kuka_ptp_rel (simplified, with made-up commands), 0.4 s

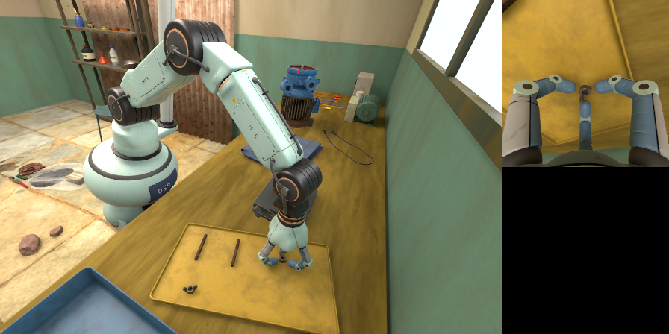R joints 14 42 79 3 48 -63, 551 -142 7, 1 0 -100, 68 74 0, 32, tips 0 -24 132, 20 12 133, -21 12 132. Torso joints 148. Base. Camera 609 -510 526, -33 76 -55, 91 42 4

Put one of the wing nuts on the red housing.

PTP_REL {A1 -0.01, A2 0.21, A3 -0.08, A4 0.01, A5 -0.11, A6 -0.01}
GRIP(22.8)
SET_thumb({thumb_x 0.0, thumb_y 4.9, thumb_z 0.0})
SET_index({index_x -4.6, index_y -3.3, index_z -0.7})
SET_middle({middle_x 4.0, middle_y -2.0, middle_z -0.8})
